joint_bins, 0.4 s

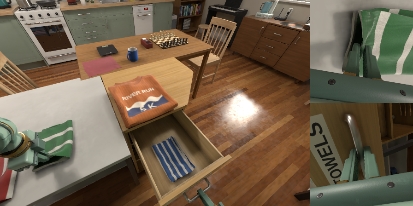R joints 17 54 -94 103 -69 -68 55, 279 -195 635, 84 42 -36, -31 -17 -93, 12. L joints 90 90 -104 128 88 -80 3, 367 414 805, 14 7 -99, 89 43 15, 8. Torso joints 249. Base. Head 0 46. Camera 184 0 1285, 70 0 -72, 0 -100 0

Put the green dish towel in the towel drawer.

128 128 128 128 128 128 128 14 124 124 126 124 131 130 126 53 128 128 128 128 128 128
